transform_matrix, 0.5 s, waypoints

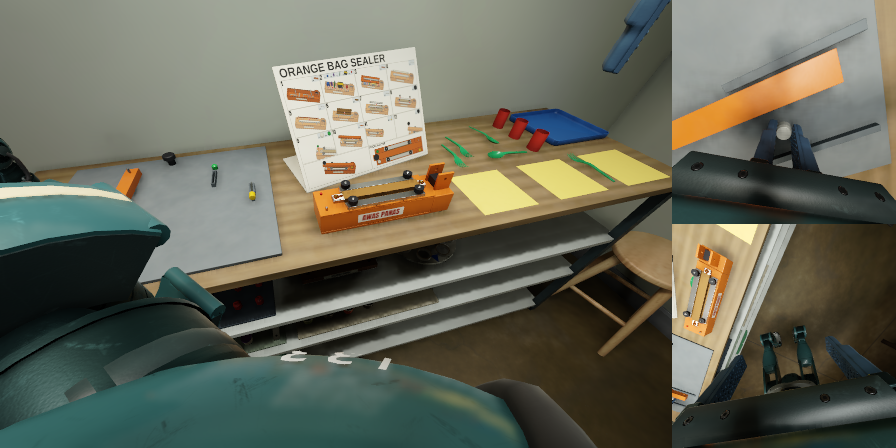R 411 -65 384, 0 0 -100, 0 -100 0, 110. L 71 693 24, 0 0 -100, -97 -24 0, 20. Base. Head 34 46. Camera 96 46 433, 57 39 -72, 57 -82 0
right matrix: 1.000 0.000 0.000 0.411 0.000 -1.000 0.000 -0.065 0.000 0.000 -1.000 0.384; gripper: 0.110
left matrix: 0.236 -0.972 0.005 0.071 -0.972 -0.236 0.001 0.693 0.000 -0.005 -1.000 0.024; gripper: 0.020
base: 0.000 0.000 0.000
head: 0.601 0.800

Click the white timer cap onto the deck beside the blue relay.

left matrix: 0.228 -0.974 0.007 0.072 -0.974 -0.227 0.003 0.690 -0.002 -0.007 -1.000 0.101; gripper: 0.000
